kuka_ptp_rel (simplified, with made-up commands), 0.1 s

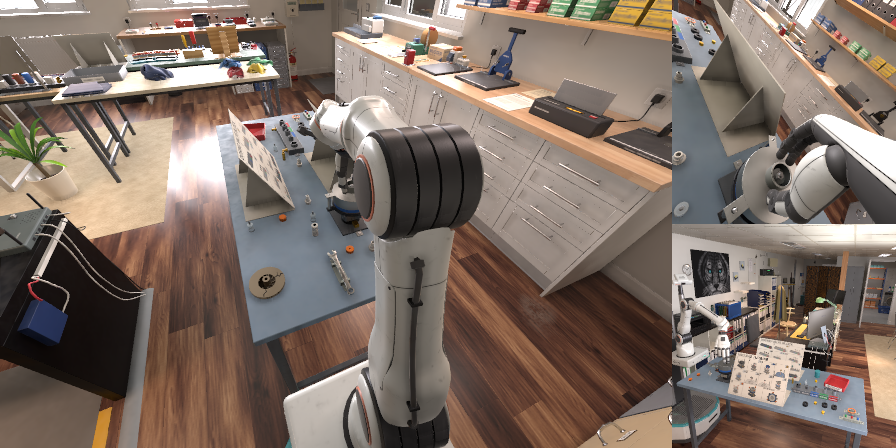R joints 10 14 97 -52 57 54, 661 -193 172, 0 -1 -100, 52 -85 0, 54, tips 21 29 176, 34 104 178, 9 104 178, -14 57 93, -31 56 84. Torso joints 460. Base. Head -22 45. Camera 17 125 689, 66 -27 -71, -37 -93 0

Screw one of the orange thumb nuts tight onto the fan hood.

PTP_REL {A1 0.05, A2 -0.53, A3 -0.57, A4 -0.01, A5 1.43, A6 -0.91}
GRIP(54.5)
SET_little({little_x 0.7, little_y -1.1, little_z 0.5})
